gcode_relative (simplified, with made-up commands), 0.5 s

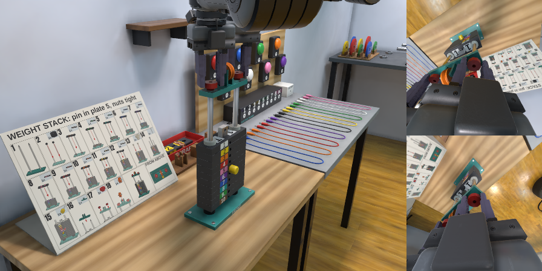R 200 -52 368, 0 0 -100, -59 -81 0, 30. L 201 64 369, 0 0 -100, 59 81 0, 35. Base. Camera -250 715 577, 54 -74 -40, -81 -59 0

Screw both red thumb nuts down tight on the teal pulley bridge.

T1 G91 G1 X0.0 Y-0.3 Z-0.2 A0.0 B0.0 C1.4 S44.6
T2 G91 G1 X0.0 Y0.0 Z0.0 A0.0 B0.0 C1.4 S38.6
